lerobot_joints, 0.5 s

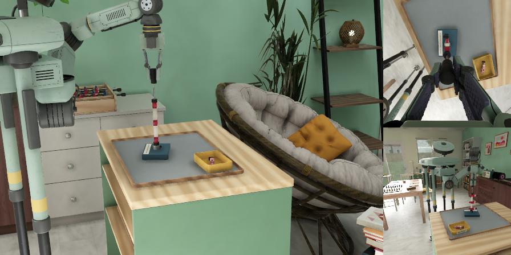R joints -68 121 60 106 50 106 -108, 594 13 309, 0 0 -100, 83 -56 0, 20. Torso joints 617. Base. Camera -270 -1560 615, 52 81 -27, 83 -55 -2
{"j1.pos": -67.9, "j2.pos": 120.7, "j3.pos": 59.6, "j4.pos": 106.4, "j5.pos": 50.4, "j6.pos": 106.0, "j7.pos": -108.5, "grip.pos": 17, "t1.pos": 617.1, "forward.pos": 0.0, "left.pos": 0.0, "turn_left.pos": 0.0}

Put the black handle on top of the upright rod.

{"j1.pos": -68.2, "j2.pos": 120.3, "j3.pos": 59.9, "j4.pos": 107.3, "j5.pos": 50.7, "j6.pos": 105.5, "j7.pos": -108.7, "grip.pos": 0, "t1.pos": 617.1, "forward.pos": -0.1, "left.pos": 0.2, "turn_left.pos": 0.0}
